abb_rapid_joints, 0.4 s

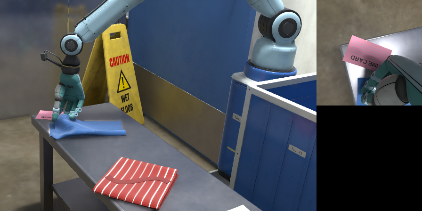R joints -67 44 40 49 11 44 109, 513 774 37, -46 55 -70, 44 -54 -72, 0, tips 19 47 149, 26 62 150, 4 58 150, -15 58 145, -32 60 130. Camera -748 1299 652, 74 -56 -37, -58 -81 9
MoveAbsJ [-66.9,44.3,39.7,48.9,11.4,43.6,109.3], vmax, fine, tool0;
g_MoveTo 0.0;
Set_thumb [18.6,47.5,148.7];
Set_index [25.8,62.0,149.9];
Set_middle [4.3,58.2,149.8];
Set_ring [-15.4,57.6,145.0];
Set_little [-32.4,59.9,129.9];

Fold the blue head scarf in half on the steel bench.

MoveAbsJ [-65.5,48.1,37.8,45.2,13.5,46.3,97.8], vmax, fine, tool0;
Set_thumb [17.8,55.3,146.2];
Set_index [24.8,57.1,148.5];
Set_middle [5.0,56.4,148.6];
Set_ring [-15.4,57.4,145.0];
Set_little [-32.3,60.5,129.9];
